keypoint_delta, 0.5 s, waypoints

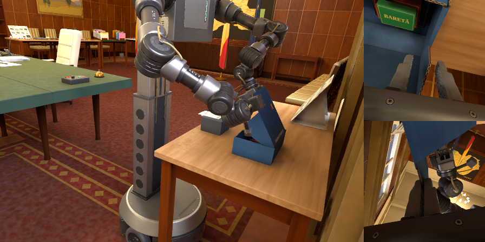R 299 236 912, 54 0 84, -70 55 45, 2. L 409 326 1091, 52 79 -33, 52 2 85, 36. Base. Camera 469, 2 35 94, 100 -7 0

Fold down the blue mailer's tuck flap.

R500500500496503503502498499 L497455552500501500500501499 B500500500
